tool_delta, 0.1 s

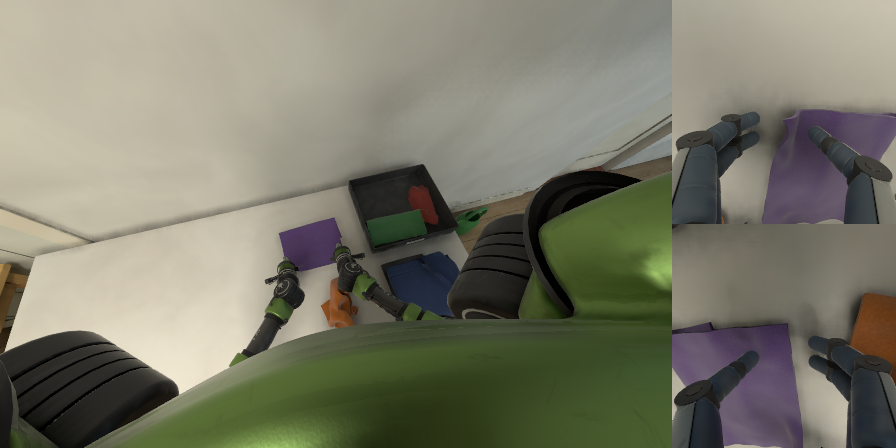R 17 924 284, -6 97 23, 20 24 -95, 53, tips 0 -36 145, 12 34 146, -12 34 146. L -184 923 227, -7 97 23, -32 -24 91, 52, tips 0 35 145, 12 -34 146, -12 -34 146. Base. Camera 955, 0 90 44, 100 0 0

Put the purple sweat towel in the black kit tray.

R500499498500500500499t500500500i500500500m500501500 L501499501504499500501t500500500i500499500m500499500 B500500500
